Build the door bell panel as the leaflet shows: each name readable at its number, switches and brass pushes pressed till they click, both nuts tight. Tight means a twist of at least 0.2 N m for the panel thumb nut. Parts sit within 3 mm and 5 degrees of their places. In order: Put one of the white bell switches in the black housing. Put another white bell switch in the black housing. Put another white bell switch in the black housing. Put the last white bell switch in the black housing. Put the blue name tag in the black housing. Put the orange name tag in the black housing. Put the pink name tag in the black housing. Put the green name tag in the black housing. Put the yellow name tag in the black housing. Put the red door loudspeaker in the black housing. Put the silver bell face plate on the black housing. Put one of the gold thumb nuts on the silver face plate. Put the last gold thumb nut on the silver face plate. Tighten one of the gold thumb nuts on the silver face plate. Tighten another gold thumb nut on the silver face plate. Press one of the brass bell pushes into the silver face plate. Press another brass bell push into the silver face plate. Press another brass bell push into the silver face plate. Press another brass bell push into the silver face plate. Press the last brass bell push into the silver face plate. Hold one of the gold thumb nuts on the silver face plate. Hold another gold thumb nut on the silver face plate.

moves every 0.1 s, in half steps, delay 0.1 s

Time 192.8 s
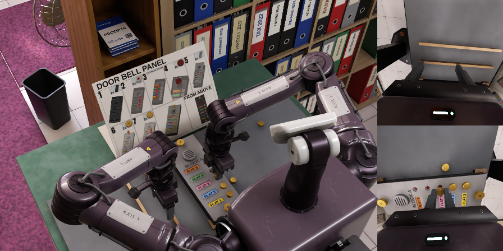C550 R524845485500600500550500414019e589746500 L480835449500600500450500586081e441736394

hold
hold
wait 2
R504498499 L504498499
hold
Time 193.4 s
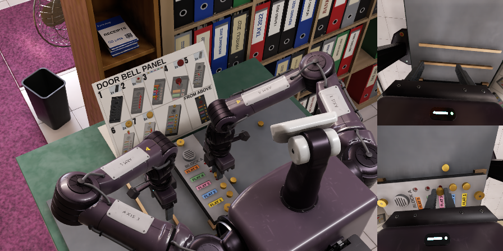C550 R524845485500600500550500414019e590746500 L480835449500600500449500586081e441736394

L502498500
hold
hold
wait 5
R502508500
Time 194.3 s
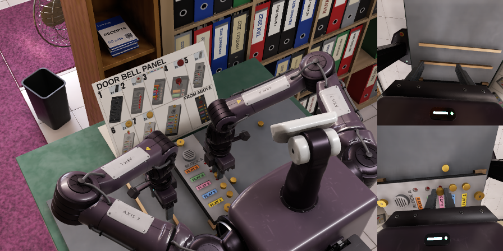C550 R524845485500600500550500414019e590746500 L481835449500600500449500586081e441736394

R502516501
R502516500
R502514500
R502508501
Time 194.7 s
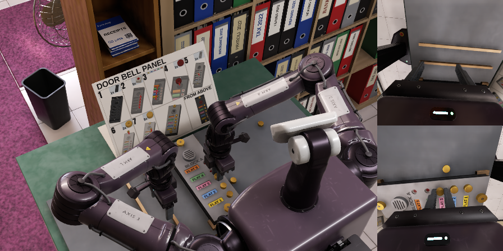C550 R524849485500600500550500414019e589748500 L480835449500600500449500586081e441736394

hold
R500500502
R498500500
R499498496
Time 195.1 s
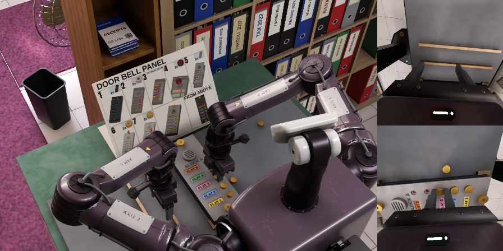C550 R524849485500600500550500414019e589748500 L481835449500600500449500586081e441736394

R501498496 L502500500
R505500497
R506500499
R504500501
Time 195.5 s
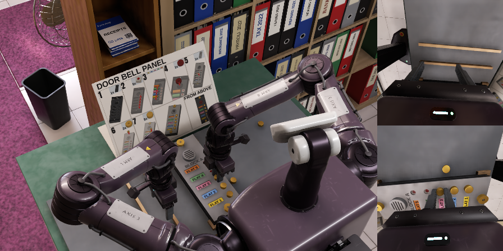C550 R524849485500600500550500414019e589748500 L481835449500600500449500586081e441736394

R503500503
R502502501
R502504500
hold
hold
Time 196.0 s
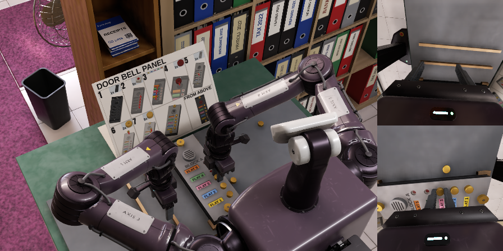C550 R524849485500600500550500414019e589749500 L481835449500600500449500586081e441736394

R502508500
R502514500
R502516500
R502518500
hold
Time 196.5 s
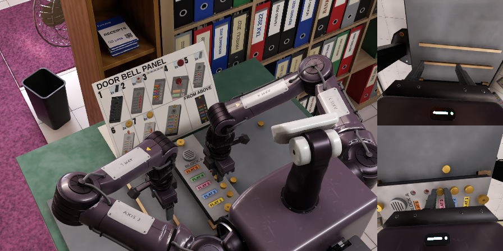C550 R524850485500600500550500414019e589749500 L481835449500600500449500586081e441736394

hold
hold
R504516499500500500510
R504510499500500500508
R504504499
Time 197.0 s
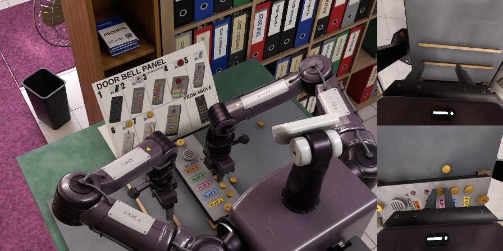C550 R524850485500600500551500414019e589749500 L481835449500600500449500586081e441736394

R504502499
hold
hold
hold
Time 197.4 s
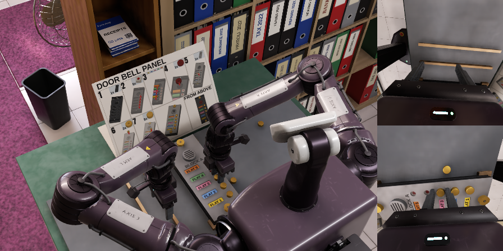C550 R524850485500600500550500414027e589749500 L481835449500600500449500586081e441736394

hold
R500498500
R500492500
R504486499
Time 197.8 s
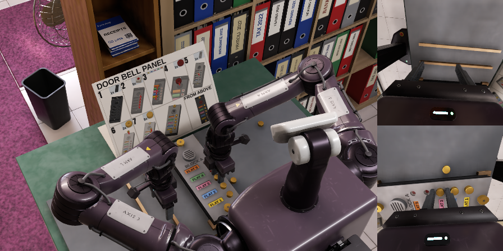C550 R524849485500600500550500414027e589749500 L481835449500600500449500586081e441736394

R512482499
R525480500500500500506
R547484505e540484504
R564490507
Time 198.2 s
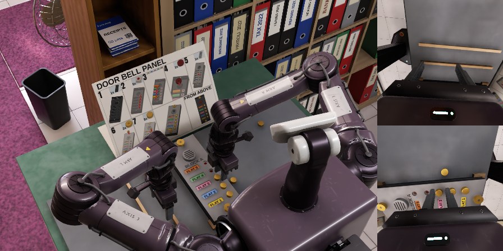C550 R529846486500600500550500414027e595746501 L480835449500600500449500586081e441736394

R555494505
R533498502
R515500500
hold
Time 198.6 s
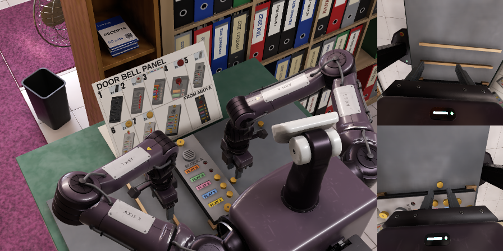C550 R538845487500600500550500414033e603745501 L481835449500600500449500586081e441736394

hold
hold
hold
hold
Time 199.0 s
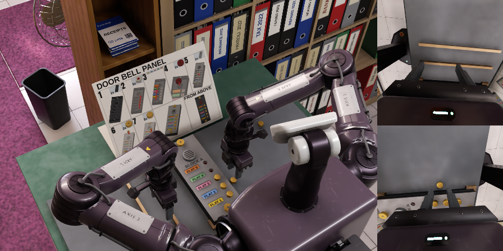C550 R538845487500600500550500414033e603745501 L481835449500600500449500586081e441736394

R502510500
R502524500
R502530500
R502532500
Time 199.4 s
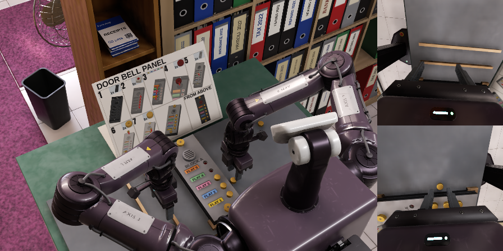C550 R538850487500600500550500414033e602748502 L481835449500600500449500586081e441736394

R500534498
R501534496500500500467
R502522500
R502510500
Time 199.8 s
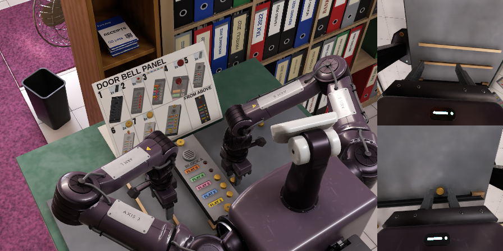C550 R538857487501600500550500414033e600752502 L481835449500600500449500586081e441736394

hold
hold
hold
hold
